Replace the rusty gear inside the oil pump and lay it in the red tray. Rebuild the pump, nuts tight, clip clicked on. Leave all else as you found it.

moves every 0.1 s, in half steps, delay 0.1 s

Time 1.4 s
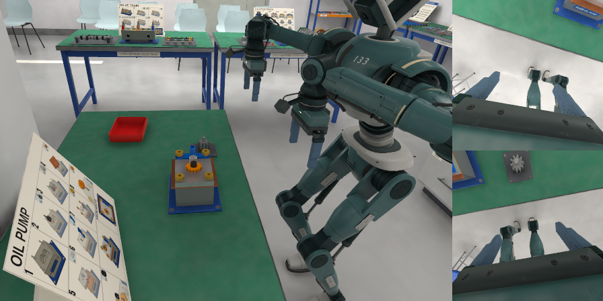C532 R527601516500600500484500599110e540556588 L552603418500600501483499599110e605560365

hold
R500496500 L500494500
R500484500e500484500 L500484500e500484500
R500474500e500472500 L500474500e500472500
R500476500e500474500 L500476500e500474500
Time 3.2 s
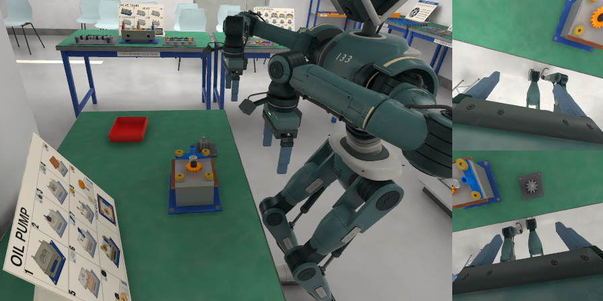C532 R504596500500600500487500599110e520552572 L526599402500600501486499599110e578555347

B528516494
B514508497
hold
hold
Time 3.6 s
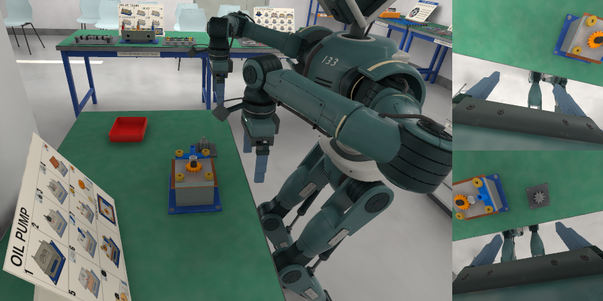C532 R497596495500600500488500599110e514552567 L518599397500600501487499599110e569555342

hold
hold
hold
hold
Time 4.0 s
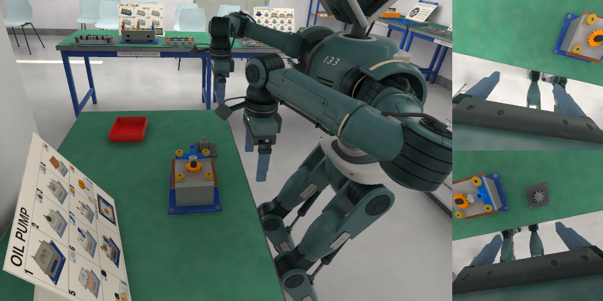C532 R498596496500600500488500599110e515552568 L519599397500600501487499599110e569555342

hold
L500500503502500499500
L499500511506498498500
L500502524512498498500
L501502536516496497500
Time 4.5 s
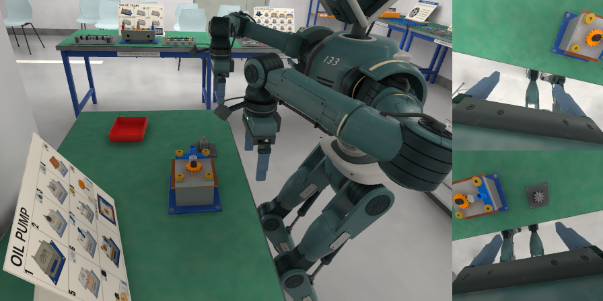C532 R498596495500600500488500599110e515552568 L519599401501600507486494599110e569556342

L502500546522496495500
L501496557528494492500e490498503
L503490568533490490500e488496505
L504484578538486489500e487498506
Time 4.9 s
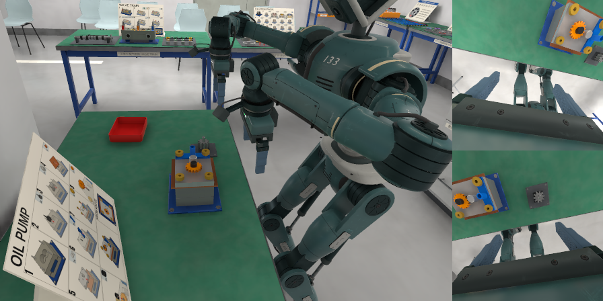C532 R498596495500600500488500599110e514551568 L520597414507596528479474594110e566556343

L502478585542484485500e485498507
L498468593547482481500e481500508
L494456597550478476500e478504508
L491444600555472472500e479502510
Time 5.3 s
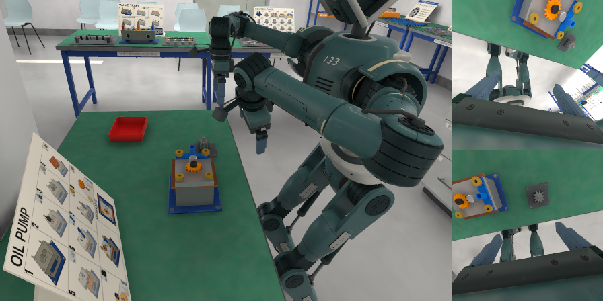C532 R498596495500600500488500599110e515551568 L519591432513581557462451579110e562556345

L484432598556468468500e481504508
L473420591557464462500e478504511
L461412586558460453500e475502514
L446408575556456449500e475504514
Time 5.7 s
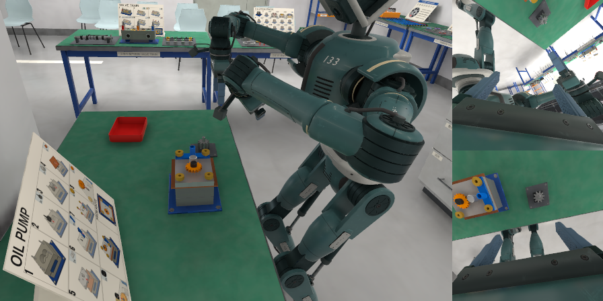C532 R498596495500600500488500599110e515552568 L514575452512547587430442541110e557556348

L429406561558452442500e475510514
L413412546557450438500e475510514
L397424530554450430500e473508515
L381438515553448423500e470508520
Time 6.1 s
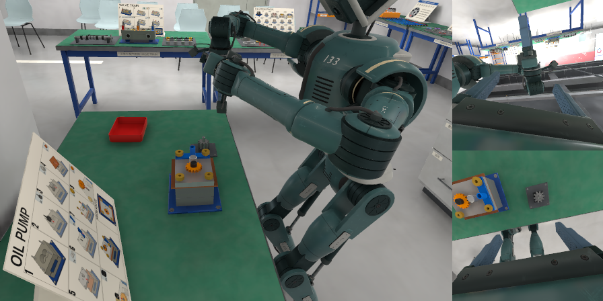C532 R498596495500600500488500599110e514551568 L496556463490507599403477492110e551557351

L374464500550446420500e473508521
L372492488545446417500
L376520477541446412500
L382550469539446407500
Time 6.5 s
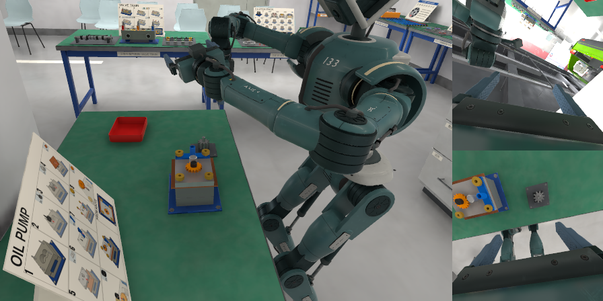C532 R498596495500600500488500599110e515552568 L465555460446496584427553456110e545559356

L396578468534448405500e473508523
L419602469529452404500e474516522
L444622471525452403500e474516525
Re500504500 L471632475520454404500e475512524
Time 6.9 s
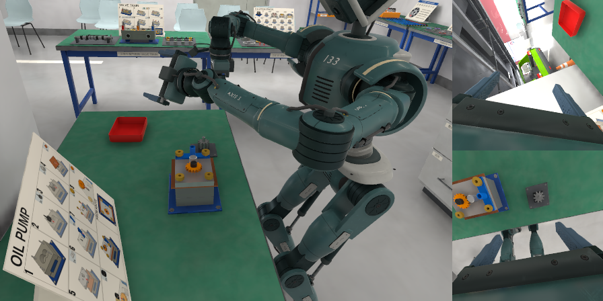C532 R498596495500600500488500599110e514551568 L451574455427523564490589456110e539561361

L492620475513454410500e477508525
L505594475506456421500
L515572474501458433500
L520554475496460440500
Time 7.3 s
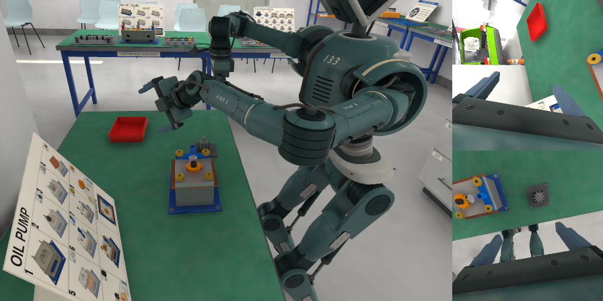C532 R498596495500600500488500599110e514551568 L451596449435563543555578470110e534561366

L529544475494462444500e479492528
L539536478494464447500e481496527
L544528481492468451500e482494526
L548522483491470455500e484490524
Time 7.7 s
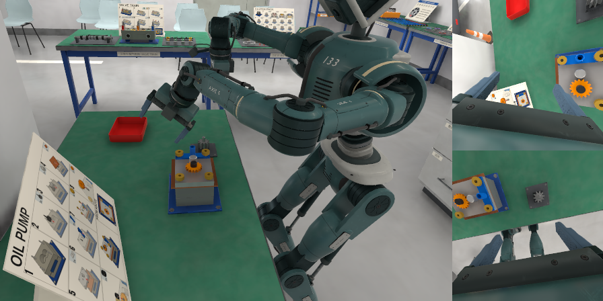C532 R498596495500600500488500599110e514552568 L460605444460588523589544488110e530560372

L549518484488472458500e487492522
L548510485489476462500e485498523
L548504488490480467500
L543502489488484471500
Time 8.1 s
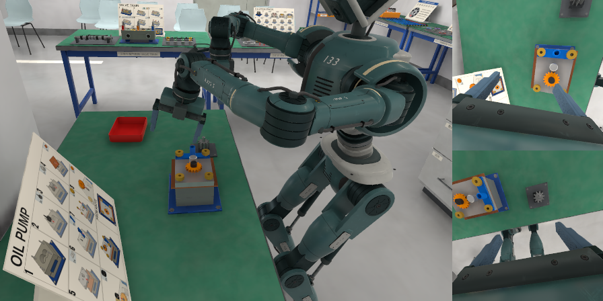C532 R498596495500600500488500599110e514552568 L471606441482598510598518502110e528559376

L538498492489486475500
L533496493490488479500
L528496492491490484500
L522496495493492485500e495502510
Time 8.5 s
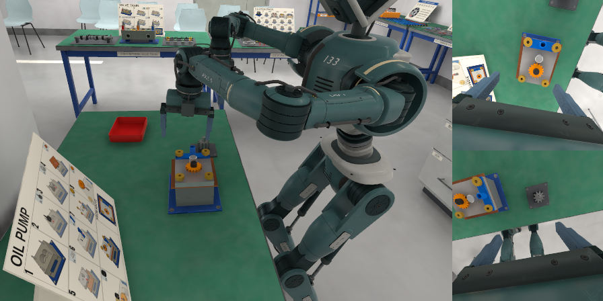C532 R498596495500600500488500599110e514552568 L477606439495600503599505509110e527557379

L516498497495494488500e497508505
L509498498
hold
hold
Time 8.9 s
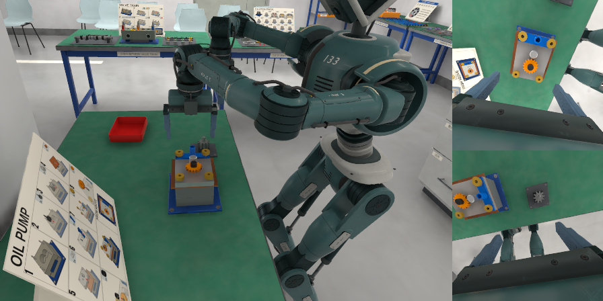C532 R498596495500600500488500599110e514551568 L480605439500600500599500512110e526558379

hold
R499500511500500500460 L501514502499500498460
R496500527500500500460 L504530502499500498460
R493500551500500500460 L505554503500500500460
R490500572500500500460 L505572503
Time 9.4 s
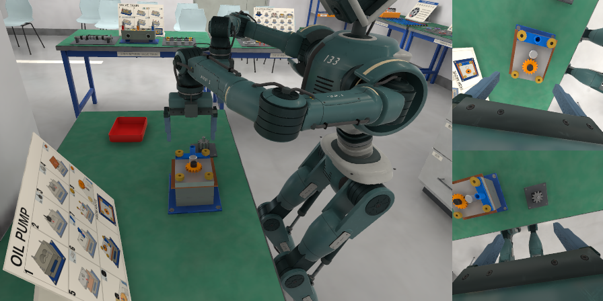C532 R497596501500600500488500599089e517552573 L480612439500600500599500512110e526561379

R489500586500500500460 L507580505500500500500
R487502593500500500460 L507576505500500500460
R489502591500500500460 L504560502500500500460e502520499
R489500580502500499464 L500538500500500500460e502510499
